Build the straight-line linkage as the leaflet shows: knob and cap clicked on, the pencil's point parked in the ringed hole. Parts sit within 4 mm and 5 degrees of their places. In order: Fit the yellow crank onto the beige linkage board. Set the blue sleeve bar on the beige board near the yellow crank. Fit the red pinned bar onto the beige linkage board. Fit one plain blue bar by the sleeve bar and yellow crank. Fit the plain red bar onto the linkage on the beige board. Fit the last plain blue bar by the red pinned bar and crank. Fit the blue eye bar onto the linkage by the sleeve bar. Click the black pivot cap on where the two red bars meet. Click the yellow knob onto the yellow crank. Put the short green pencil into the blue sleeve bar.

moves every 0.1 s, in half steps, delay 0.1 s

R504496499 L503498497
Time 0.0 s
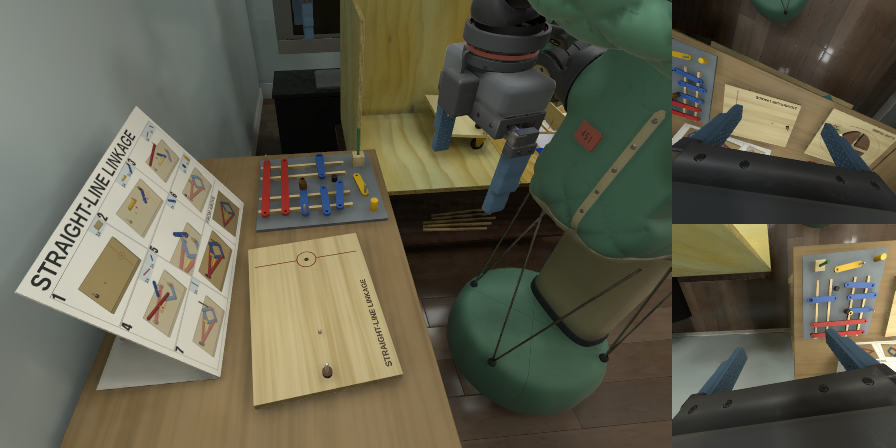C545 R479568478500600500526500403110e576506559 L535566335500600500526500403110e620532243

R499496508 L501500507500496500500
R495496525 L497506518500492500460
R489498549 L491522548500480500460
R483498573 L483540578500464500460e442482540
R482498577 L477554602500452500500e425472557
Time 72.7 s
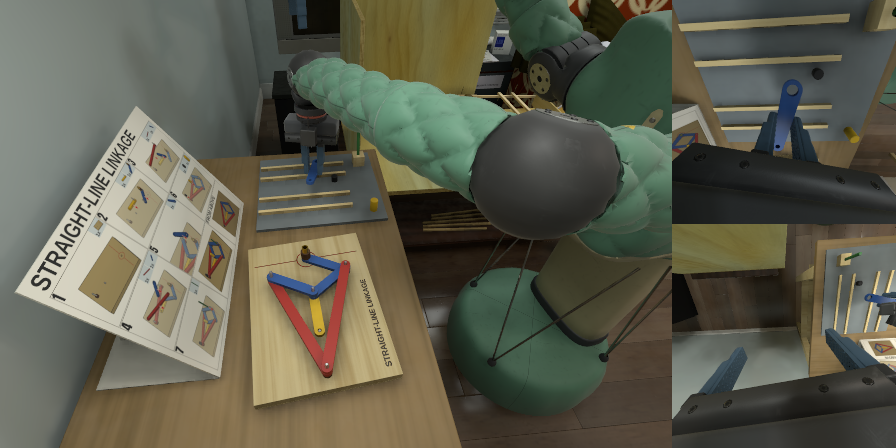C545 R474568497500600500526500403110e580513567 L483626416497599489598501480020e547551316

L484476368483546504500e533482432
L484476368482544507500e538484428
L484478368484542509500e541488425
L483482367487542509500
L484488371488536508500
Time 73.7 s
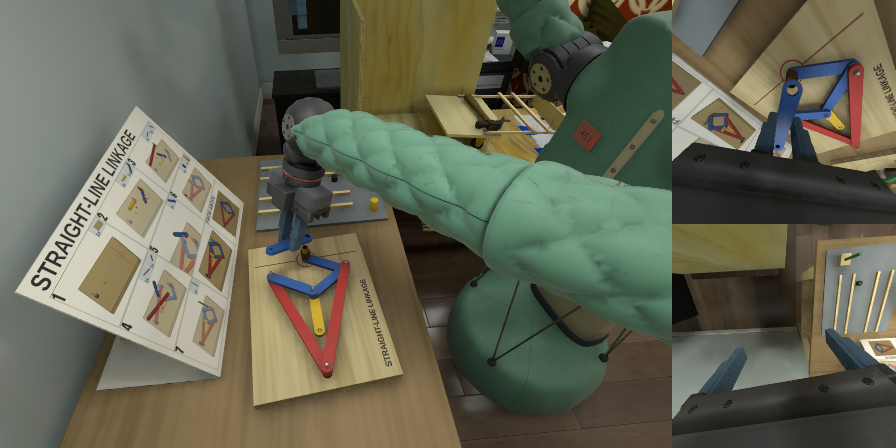C545 R474568497500600500526500403110e580513568 L475623359476594476571500430020e569547277

L503506500
hold
hold
hold
hold
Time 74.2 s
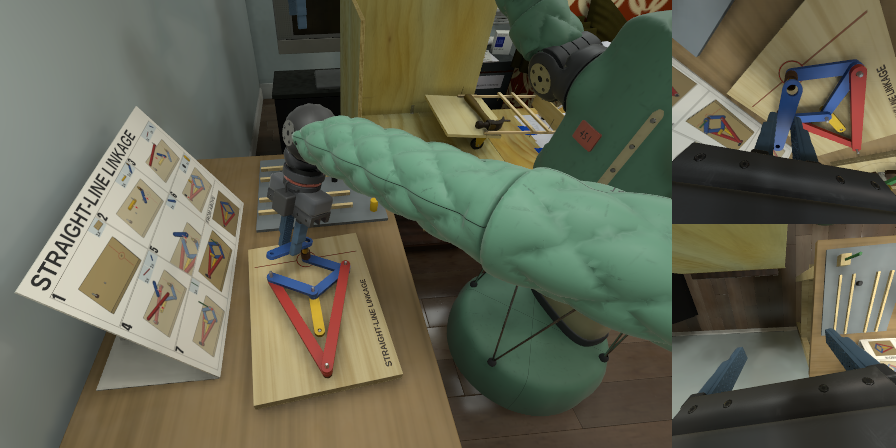C545 R474568497500600500526500403110e580513568 L475624359476594476571500430020e569547277

hold
hold
hold
L503498500
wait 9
L502500499
L502502499500502500500
L502504499
L502504499
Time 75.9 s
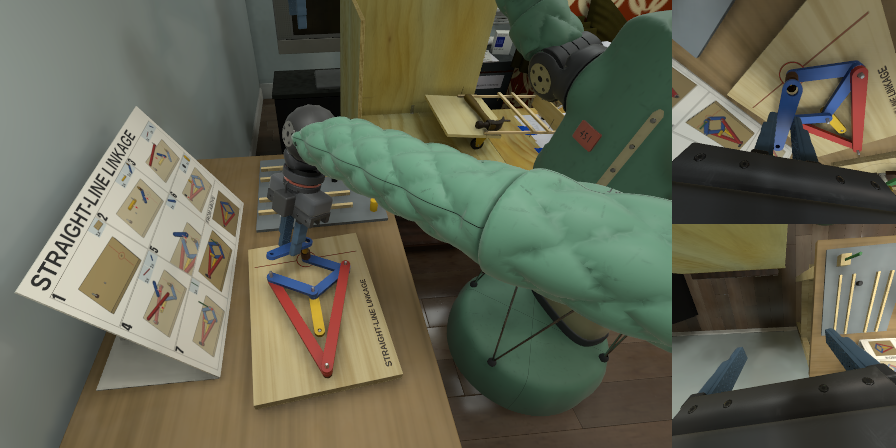C545 R474568497500600500526500403110e580513568 L475625359476594476571500429020e568548277

L502504499
hold
L500498497
L499498496
L500498494e494502508
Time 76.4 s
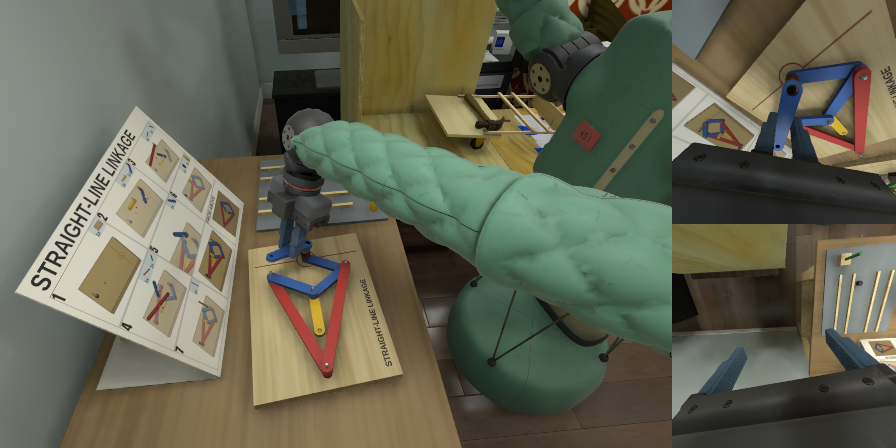C545 R474568497500600500526500403110e580513568 L475626359476594476571500429020e568548277

L500498494502500499500
L502500496506500495500
L502504496511500491500
L500506497512500490500
L500506497512500490500
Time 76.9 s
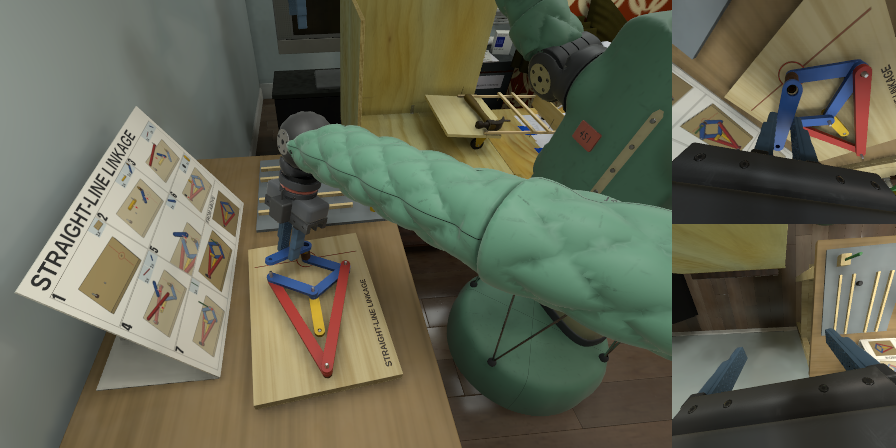C545 R474568497500600500526500403110e580513567 L474627358480596481571500429020e568551275

L502508499512500490500
L502508499511500488500
L503506500511500488500
L503504500509500492500
hold
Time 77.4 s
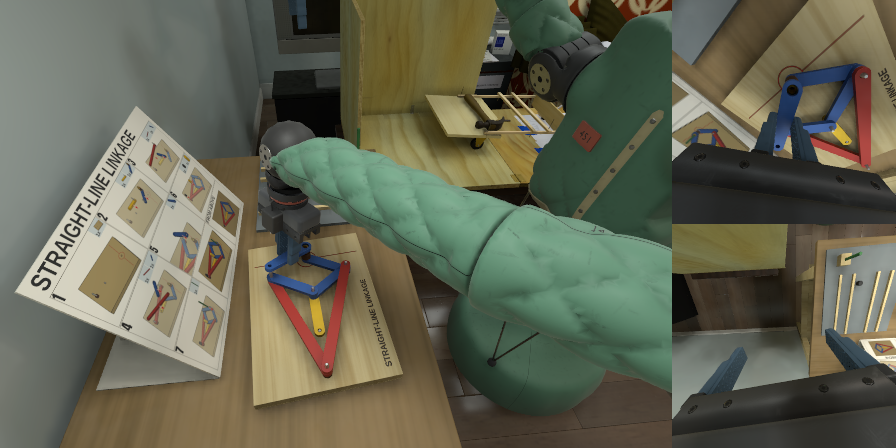C545 R474568497500600500526500403110e580513568 L474630358489599489570500429020e568555274

L502498499502500499500
hold
hold
L504498499502500499500
L504500499503500497500
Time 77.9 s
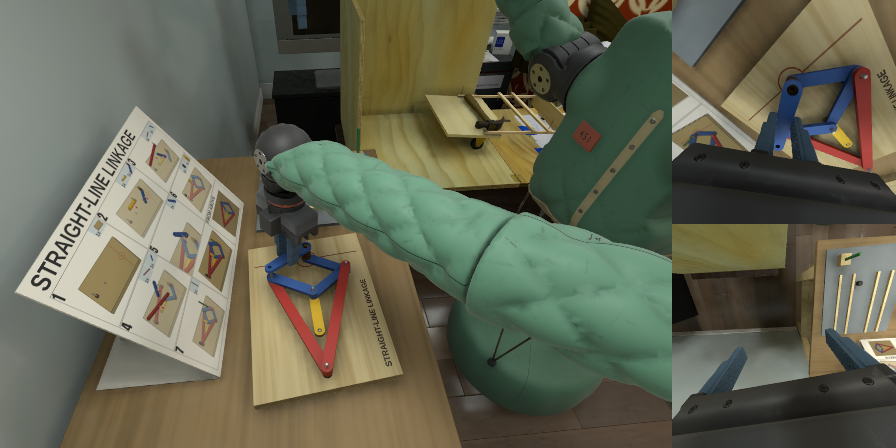C545 R474568497500600500526500403110e580513568 L474630358491599492571500429020e568556274

L503500500505498496500
L503500500506498495500
L503500500506500495500
L502500499505500496500
L502500499506500495500
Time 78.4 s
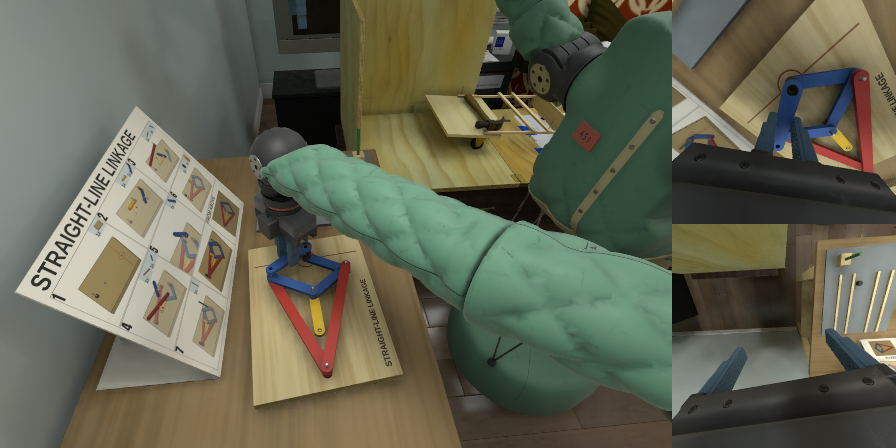C545 R474568497500600500526500403110e580513568 L474631358495600495571500430020e567558273

L502502499506500495500
L503506497506500495500
L504508499505500496500
L502506499505500496500
L502504499
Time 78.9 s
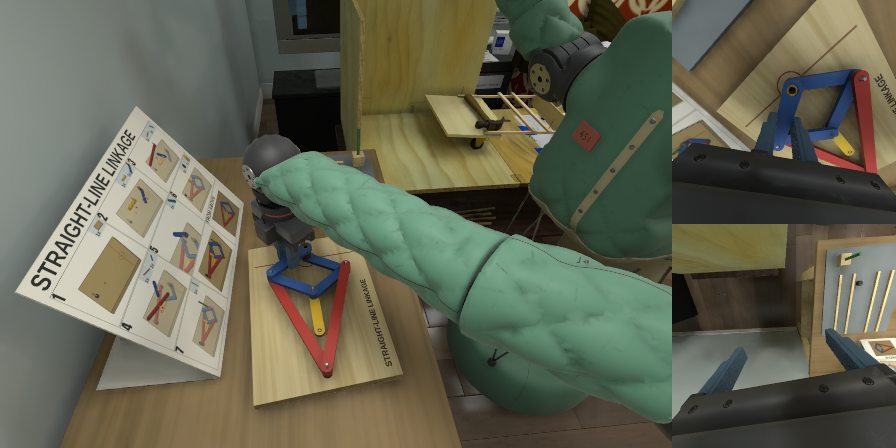C545 R474568497500600500526500403110e580513568 L474633358500600500571500430020e567561273

L502502499
hold
hold
L503500500500500500511
hold
hold
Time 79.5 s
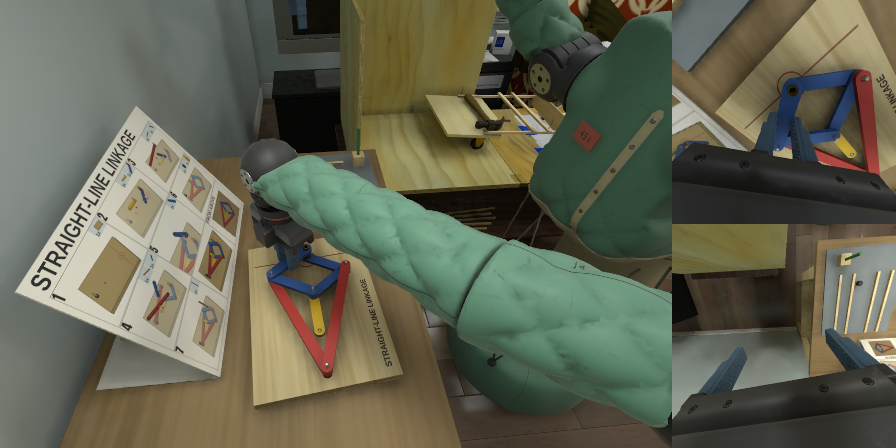C545 R474568497500600500526500403110e580513568 L474633358501600501571500430020e567562273

L502498499
L502490499
L503480497
L506466510501496502490
L513448536501488502500e487476525
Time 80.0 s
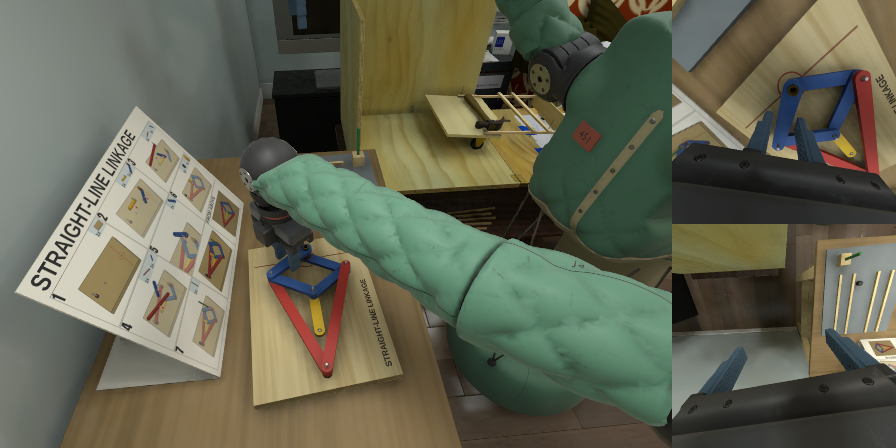C545 R474568497500600500526500403110e580513568 L474632358501600501571500430031e567561273

L522444571498478501500e477466544
L532458604497468500500e466468561
L539480625500460500500e456480572
L539490630500456500500e454482579
L539494630500454500500e454482585
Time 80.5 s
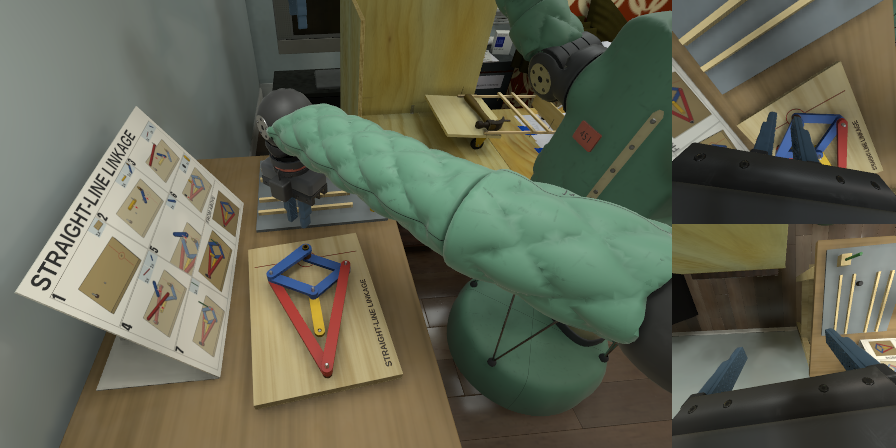C545 R474568497500600500526500403110e580513568 L480623378500600501585500447021e562552283

L541498631500454500500e455484592
L542500628500456500500e456488593
L541504631500458500500e457492600
L538506626501462502500e462492599
L534514613501470502500
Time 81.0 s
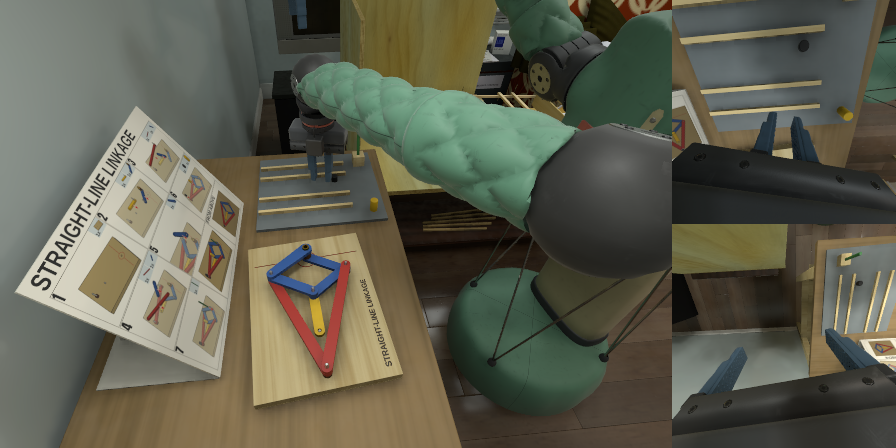C545 R474568497500600500526500403110e580513567 L490623416500600500599500488021e551545310

L529520589500480500500
L520528557500490500500
L509526526
L505516509
L503504500
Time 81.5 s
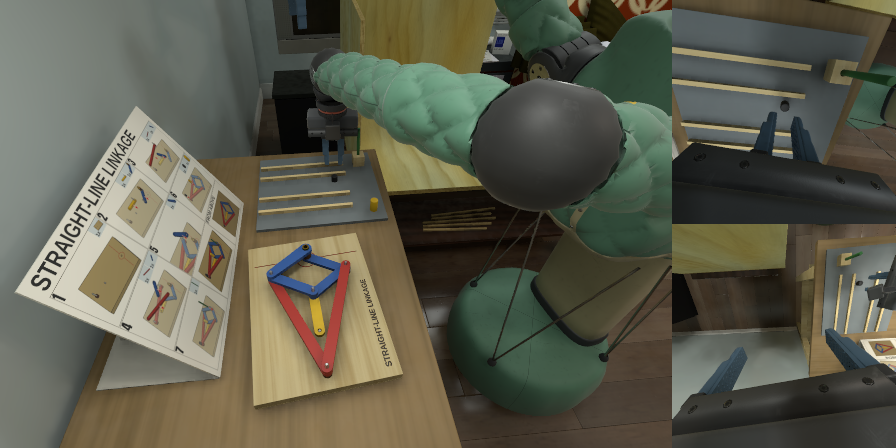C545 R474568497500600500526500403110e580513567 L495629433500600499600500501021e547546320

hold
hold
hold
hold
L503498497
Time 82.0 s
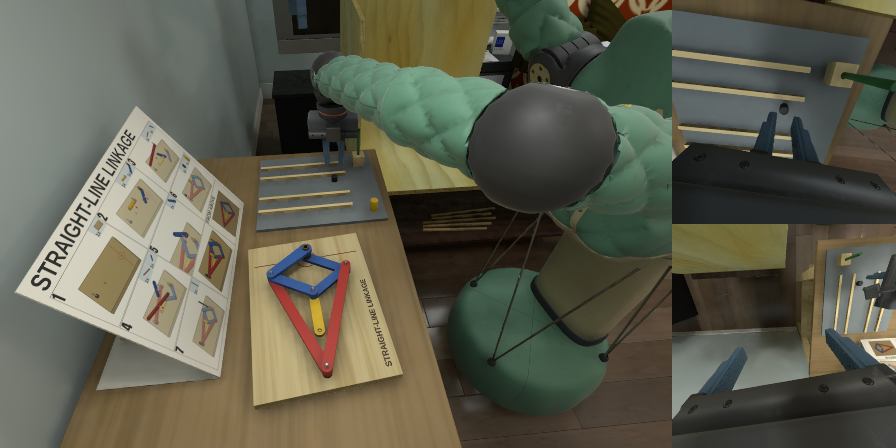C545 R474568497500600500526500403110e580513567 L495630433500600500600500500021e547547321

hold
L503498495
hold
hold
hold
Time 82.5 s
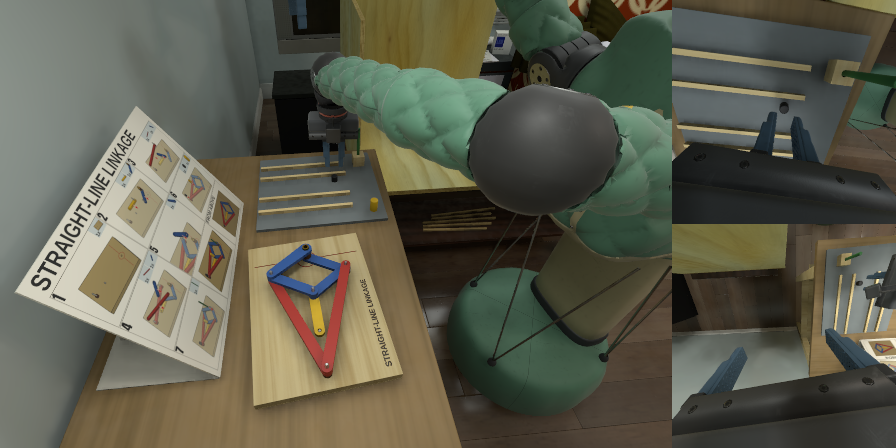C545 R474568497500600500526500403110e580513567 L495630432500600500600500500021e547547320

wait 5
L503506500
L503518500
L502534499
L502544499
L502542499
L503530500
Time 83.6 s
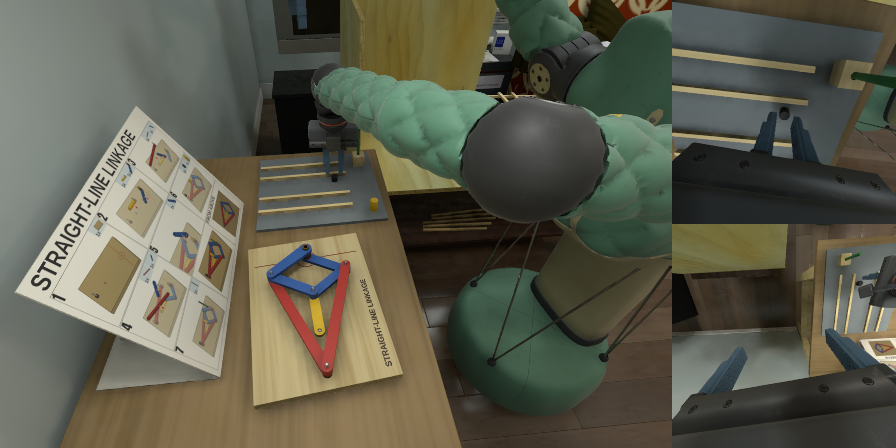C545 R474568497500600500526500403110e580513567 L495637432500600500600500500021e546550321

L503516500
L504506499
L503500497
hold
L502498499500500500479
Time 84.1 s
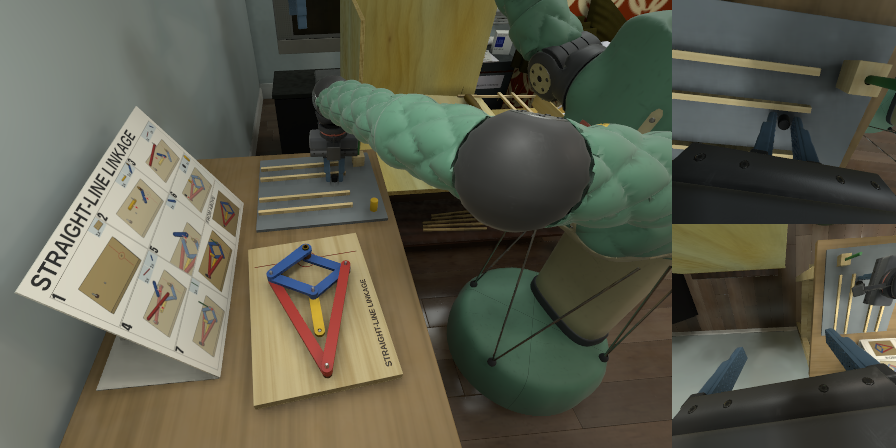C545 R474568497500600500526500403110e580513567 L496642433500600500600500500021e545553321

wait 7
L503496500
hold
hold
L502496499
hold
L502494499
L502488499
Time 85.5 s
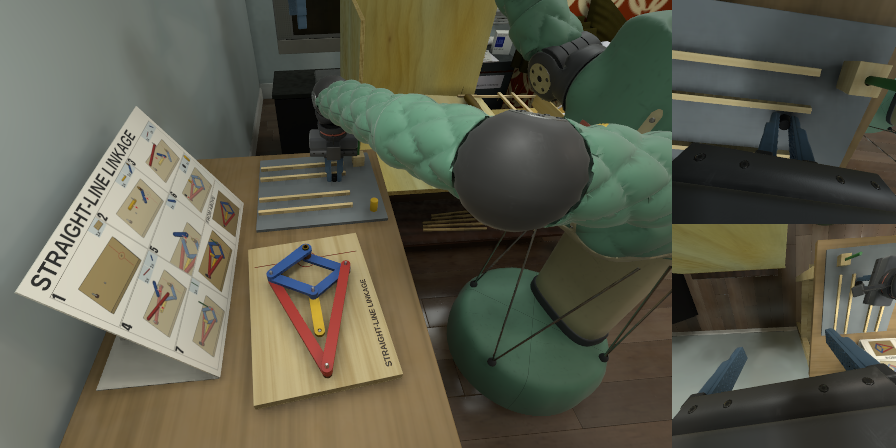C545 R474568497500600500526500403110e580513567 L495642433500600500600500500014e545553321

L502478493
L501460465e510486478
L501448428e522480446
L501450391503502500500e533486416
L501462367
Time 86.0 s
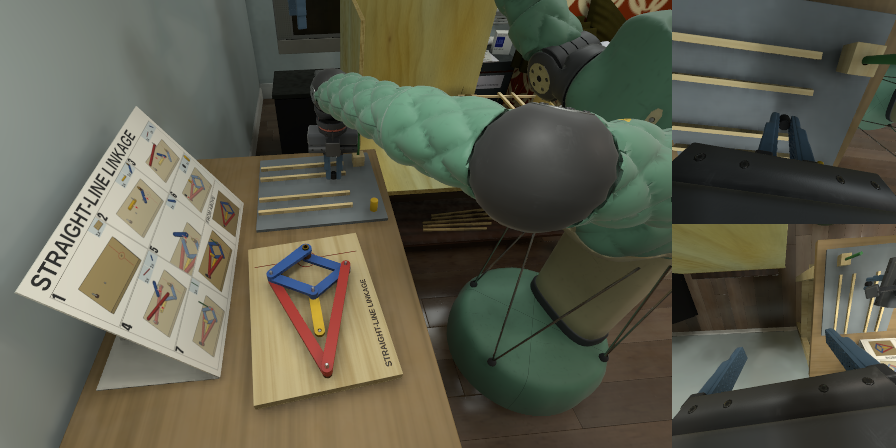C545 R474568497500600500526500403110e580513567 L495635426500600500600500500014e548549315

L499472355500502500500
L499478358499502498500
L499482361499504498500e551506409
L499482358e556506409
L501482357500502500500e559508412
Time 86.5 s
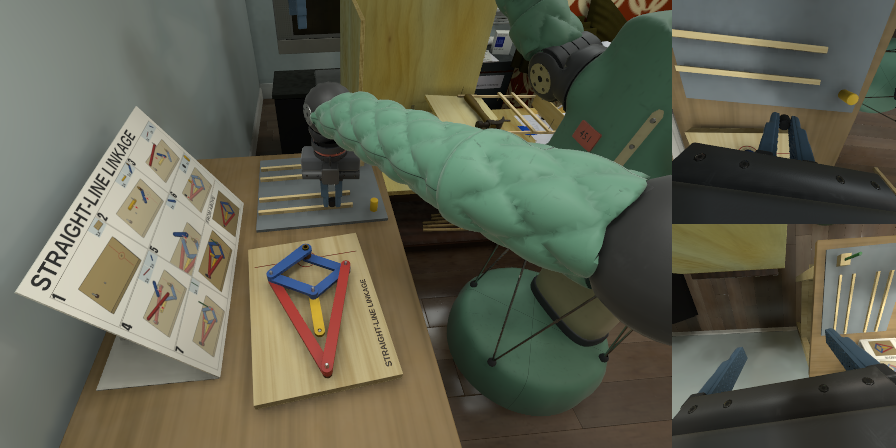C545 R474568497500600500526500403110e580513568 L494629391500600501600500498014e562547286

L501484354500502500500e560516414
L502488358e558518423
L499490358500502500500e559520428
L498490357500502500500e560520432
L499490358500504500500e558520439
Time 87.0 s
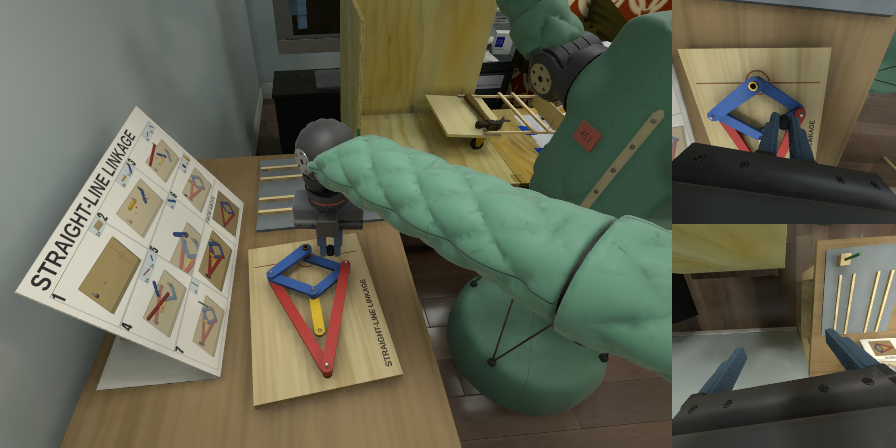C545 R474568497500600500526500403110e580513568 L494626354500600501600500496014e580549263

L501492357e559520443
L500494360
L500502371
L500510387
L500520426
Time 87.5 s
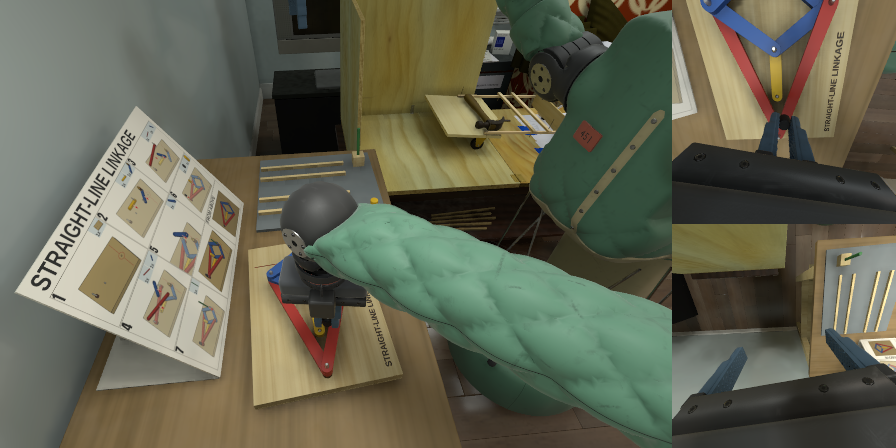C545 R474568497500600500526500403110e580513568 L493625318500600502600500494014e598554247

L501524465
L502518490
L503506497e488500508
L503500500500502500500e488498508
hold
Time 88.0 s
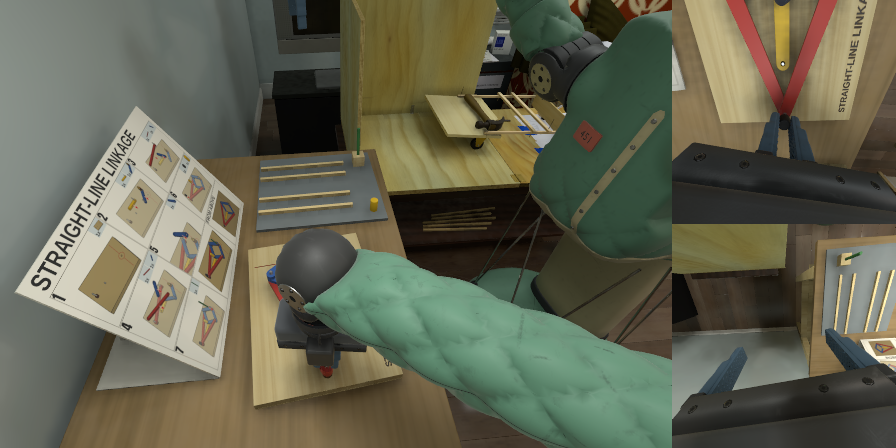C545 R474568497500600500526500403110e580513568 L493630308500600501600500494014e601557243

hold
hold
hold
hold
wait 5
L503500497497500500500
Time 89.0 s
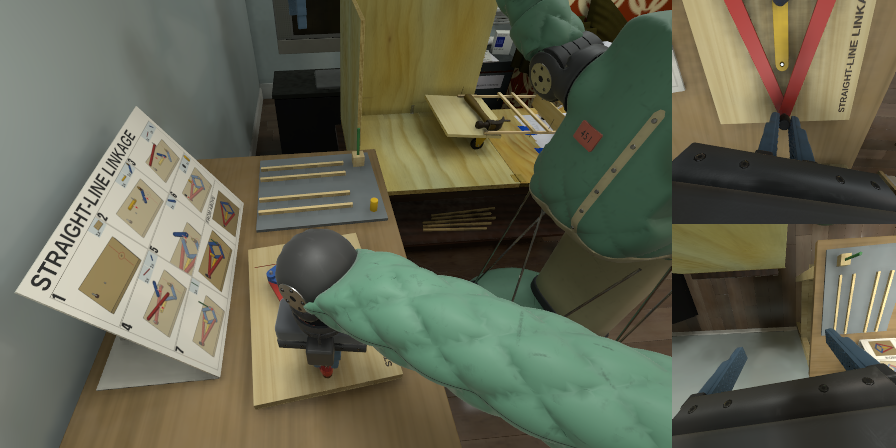C545 R474568497500600500526500403110e580513568 L493630308500600501600500493014e601557243

L503502497496498501500
L503506500
L503508500
L503508497
L503506497
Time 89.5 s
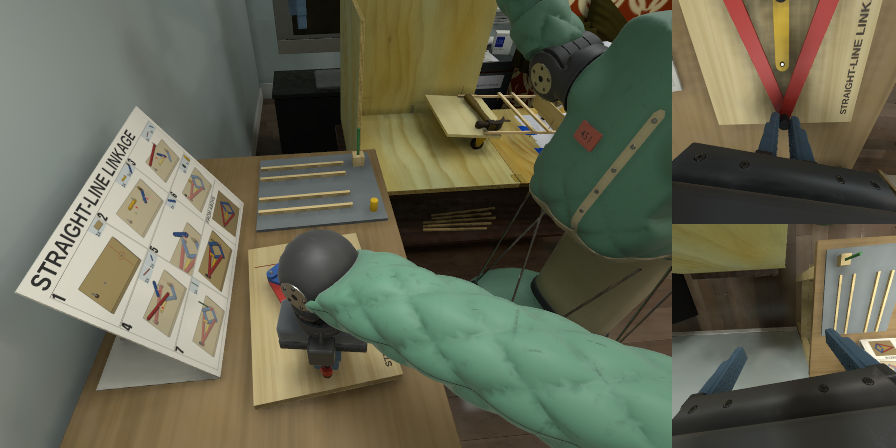C545 R474568497500600500526500403110e580513568 L493631308500600499600500494014e601557244

L502508499
L502508499
L503506500
L504506499
L504508499
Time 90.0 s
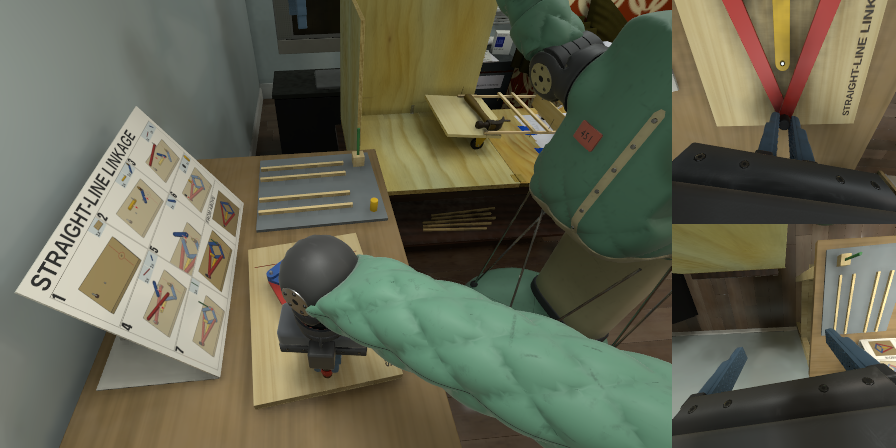C545 R474568497500600500526500403110e580513568 L493633308500600499600500494014e601558244

hold
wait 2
L503504500
L503500500
L503498500
L503496500
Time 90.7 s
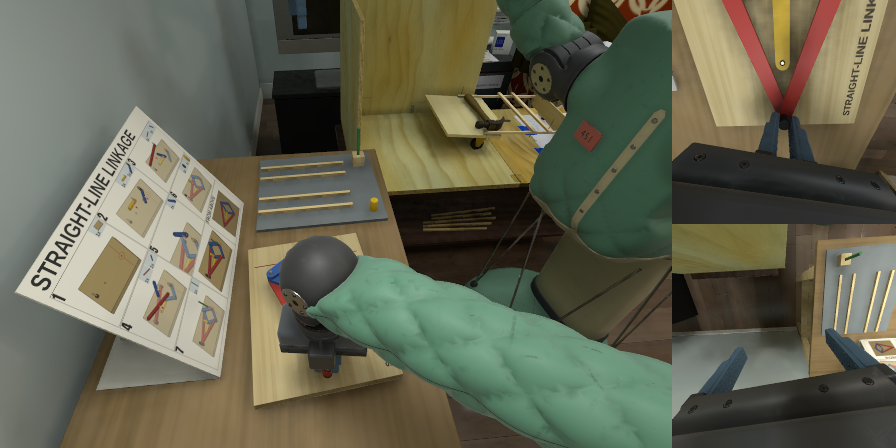C545 R474568497500600500526500403110e580513568 L493633308500600499600500494014e601558244

L503494500
hold
hold
L503494500500500500512
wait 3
L502494499
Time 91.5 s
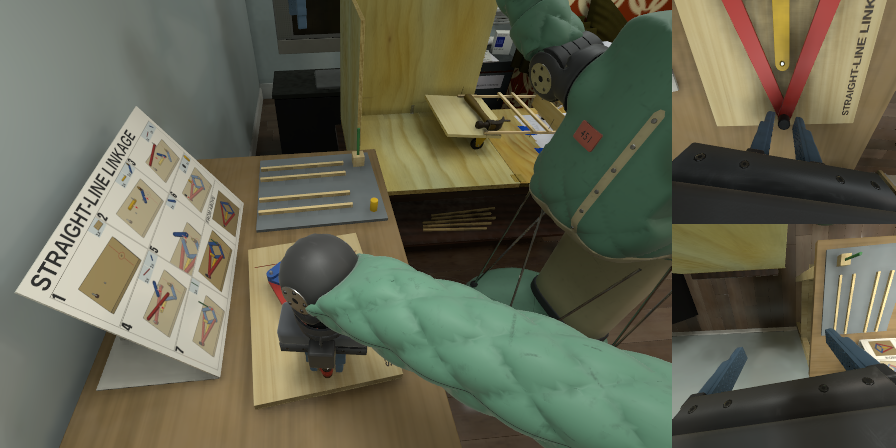C545 R474568497500600500526500403110e580513568 L493633308500600499600500494026e601558244

L502486499
L505468506500500500506
L508446522
L516440552e481472521
L525454590500498500500e468472530
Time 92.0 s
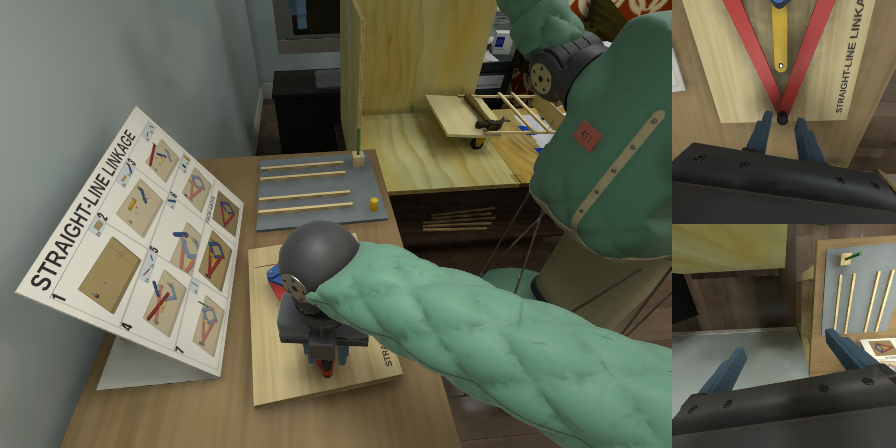C545 R474568497500600500526500403110e580513568 L494625311500600499600500494032e600553245

L531474616e456476538
L535484629500498500500e449478544
L536490630e445482547
L536494627503496500500e444484551
L537496632
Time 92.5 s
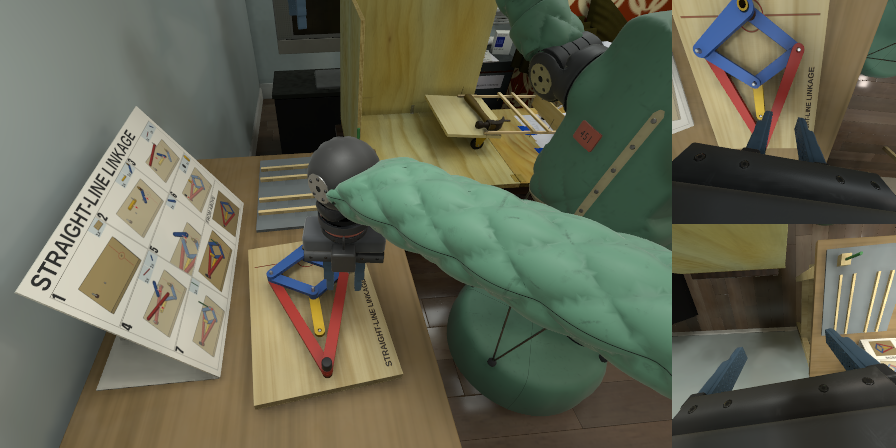C545 R474568497500600500526500403110e580513568 L501620338500600498600500496032e592547253

L536496627502496499500
L536498627e435484569
L536500630503498500500
L536502630501498502500
L535506626501496502500
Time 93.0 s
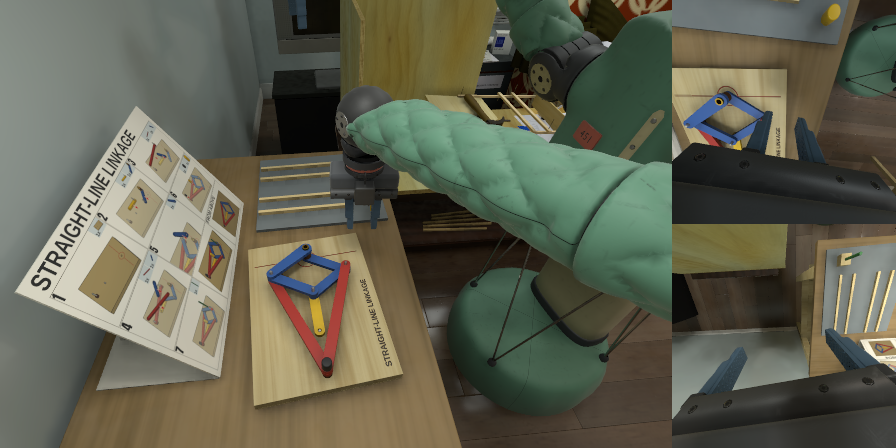C545 R474568497500600500526500403110e580513568 L511620376500600499600500499032e575541272

L534510622e437494586
L531514606e445496580
L525518584
L516522549
L510522523
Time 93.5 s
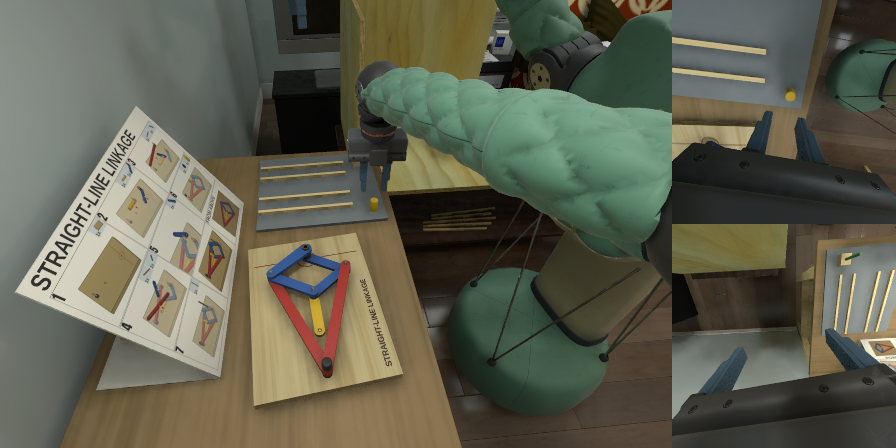C545 R474568497500600500526500403110e580513567 L518624403500600499600500500032e563539290

L505512506
L503504500
hold
hold
hold
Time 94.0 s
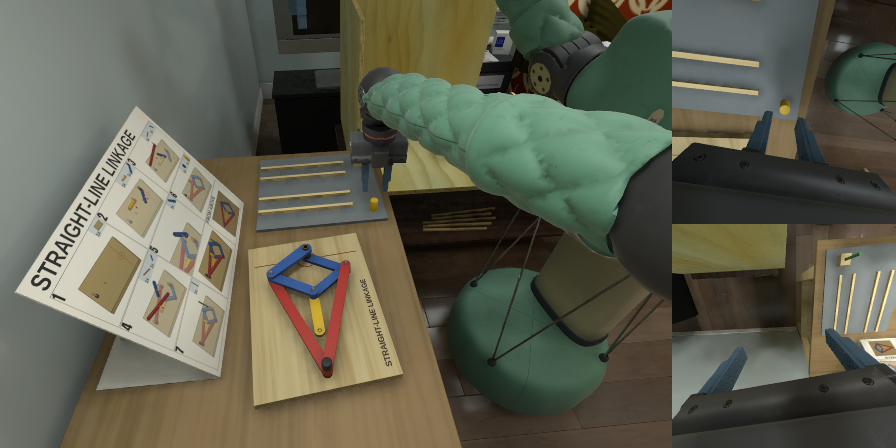C545 R474568497500600500526500403110e580513567 L518627405500600500600500500032e562541290

hold
hold
L502508499
L503520500
L504536502
L503544500
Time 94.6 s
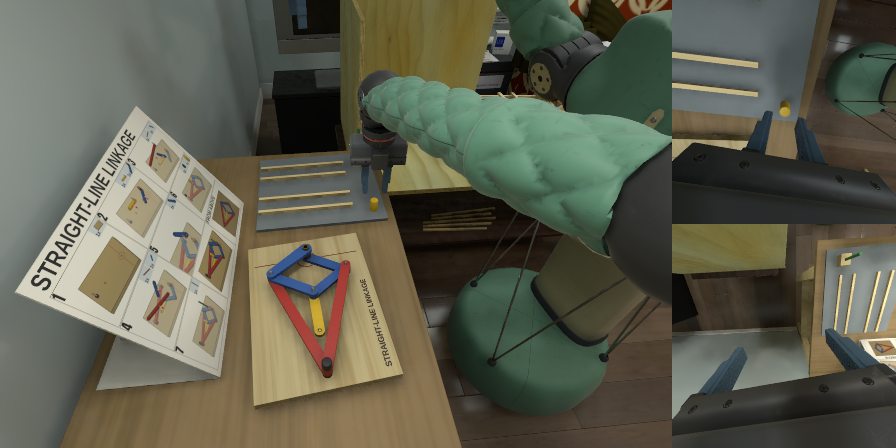C545 R474568497500600500526500403110e580513567 L518629405500600500600500500032e561542291

L502542499e484526512
L502532499
L503516500
L504508499
L503502497
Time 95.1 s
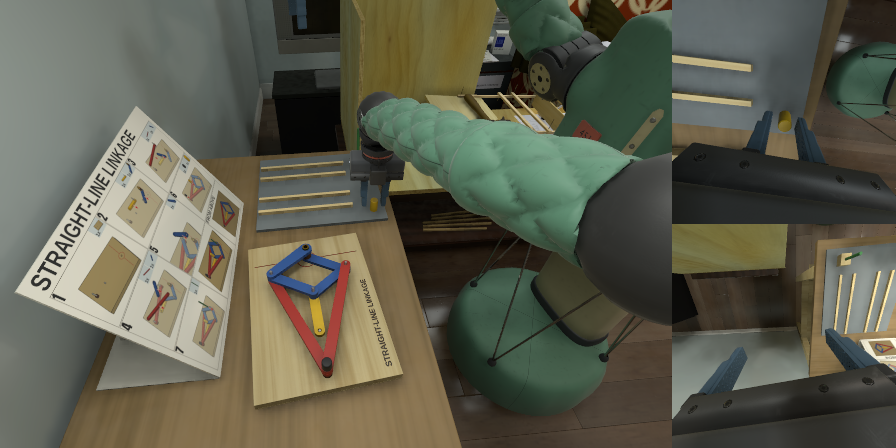C545 R474568497500600500526500403110e580513567 L518639405500600500600500500032e559546292

hold
L502498499500500500468
hold
hold
hold
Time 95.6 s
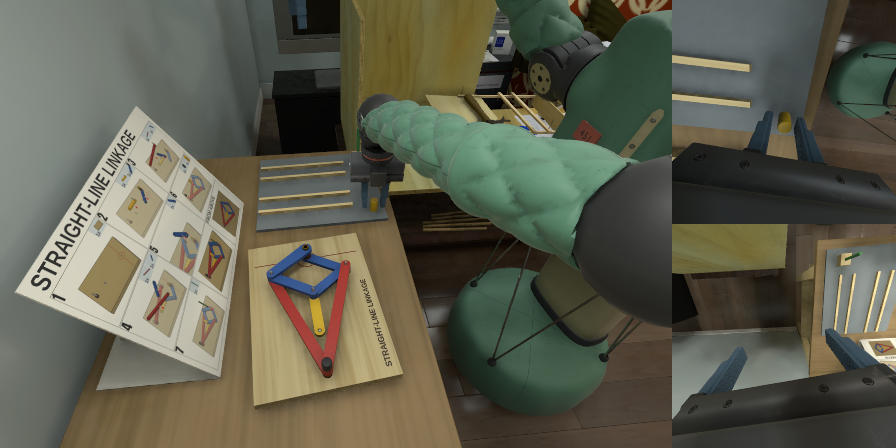C545 R474568497500600500526500403110e580513567 L518640405500600500600500500017e559546292

hold
hold
L502488499
L500478494
L490458477
L479442452
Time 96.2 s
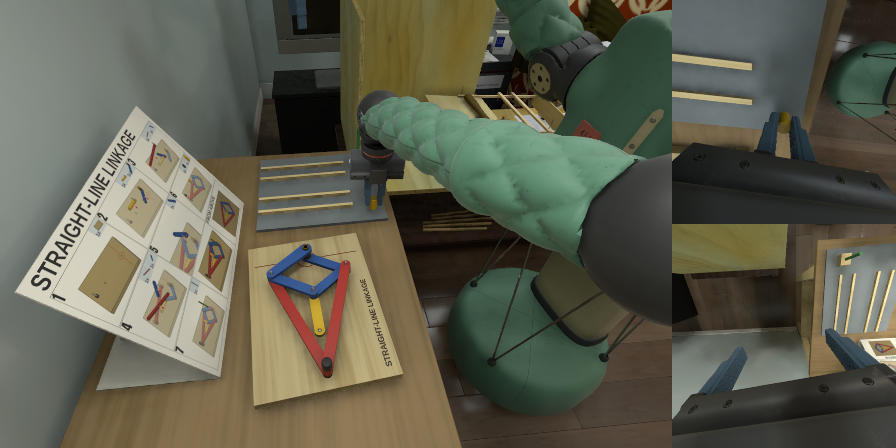C545 R474568497500600500526500403110e580513567 L517636403500600500600500500016e561545290

L463442421500502500500
L451454397500504500500e538502443
L445468387500504500500e538508443
L443472382500504500500e537514445
L442476381500504500500e535520446
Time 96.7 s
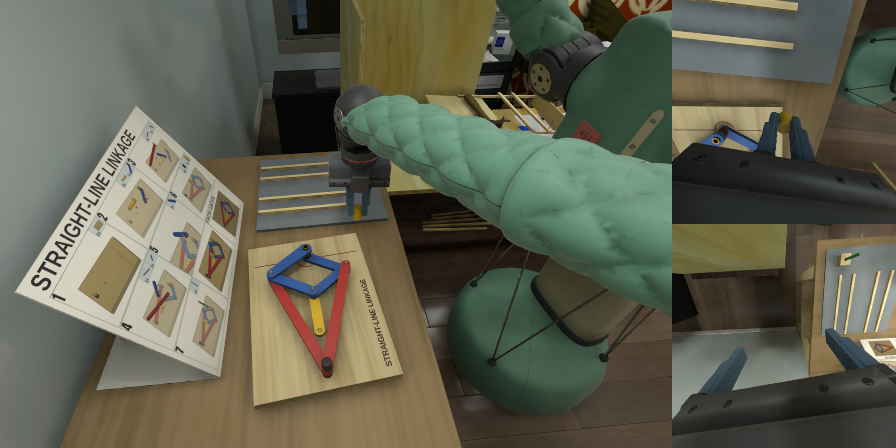C545 R474568497500600500526500403110e580513567 L506626382500600500600500498016e570543277

L441478379500504500500e532518454
L442484381498504501500
L446488385498504501500
L454502397
L461512415
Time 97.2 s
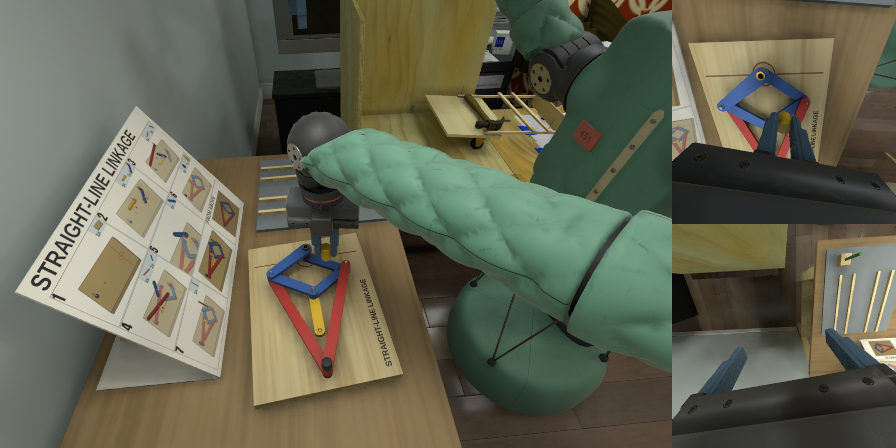C545 R474568497500600500526500403110e580513568 L491622351500600500600500494016e580547264

L477520449
L492520478
L500514497
hold
L503500500
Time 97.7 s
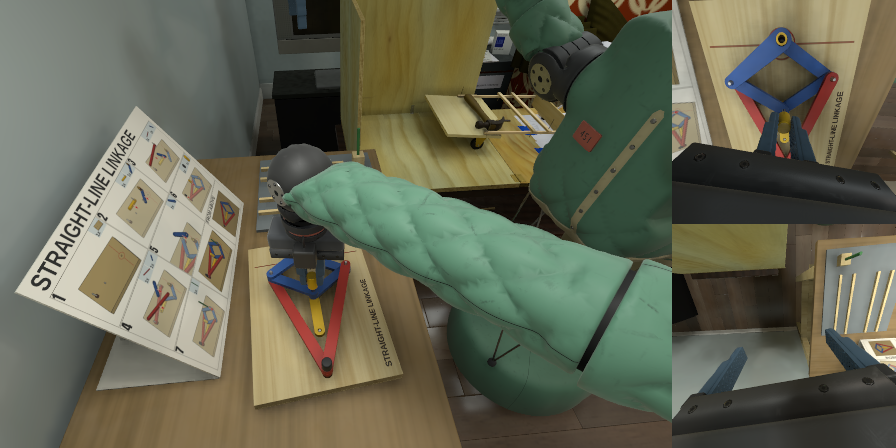C545 R474568497500600500526500403110e580513568 L486627342500600500600500494016e582552260

hold
L502498499
hold
hold
hold
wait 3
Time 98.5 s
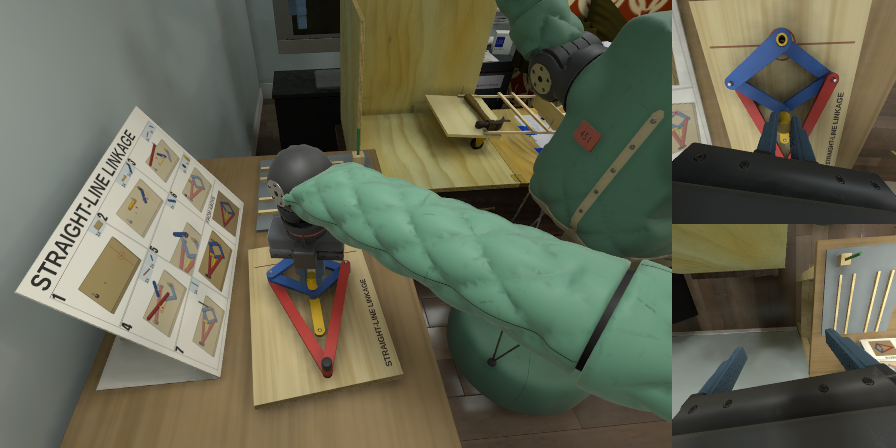C545 R474568497500600500526500403110e580513568 L486627342500600500600500494016e581552260

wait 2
L503498500500502500500
L503504500
L503508500
L502508499e488504510
L502506499
L503506500
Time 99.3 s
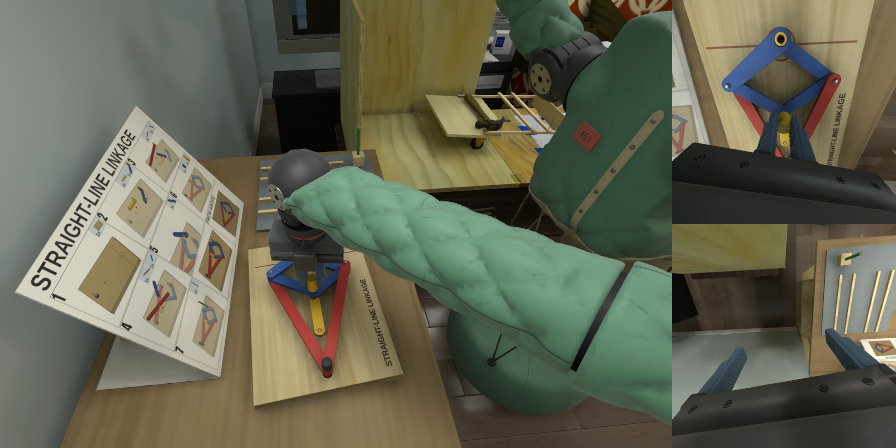C545 R474568497500600500526500403110e580513568 L486629343500600500600500493016e581552261

L504508499
L503508497
L503508497
L503508497
L503512497
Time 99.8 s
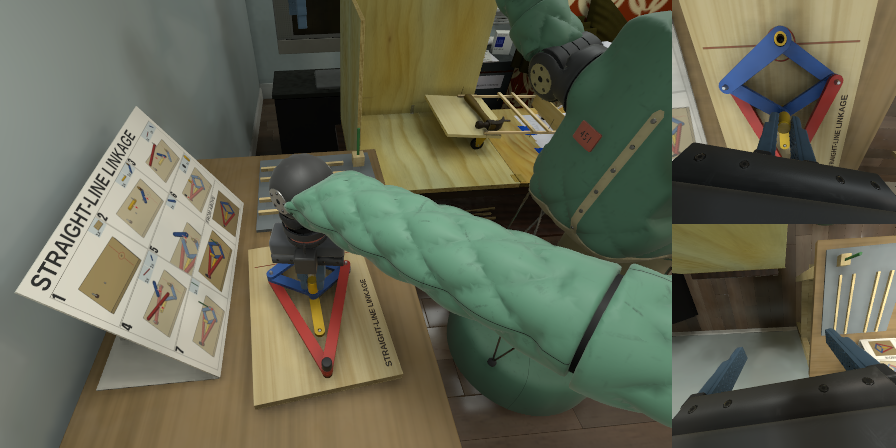C545 R474568497500600500526500403110e580513568 L486630343500600500600500493016e581553261

hold
L503512497
hold
L503508497
L503504497
L503500497
L503498497
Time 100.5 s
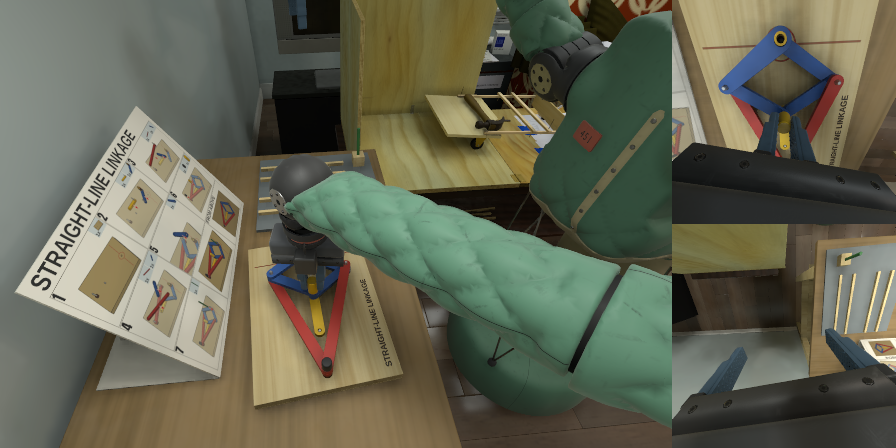C545 R474568497500600500526500403110e580513567 L486631343500600500600500493016e581553261

L502496499
hold
hold
L504496499500500500512
hold
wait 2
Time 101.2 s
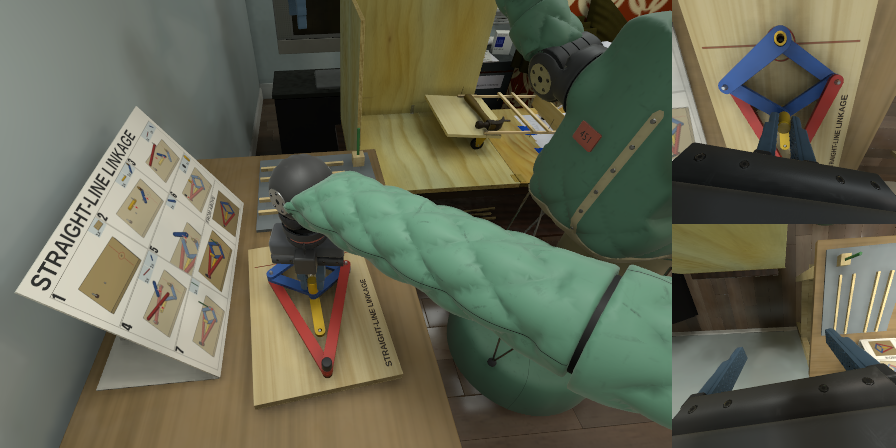C545 R474568497500600500526500403110e580513568 L486631343500600500600500493020e581553261

L502496499
L502488499
L503476500498500501493
L506452513
L509430535500500500500
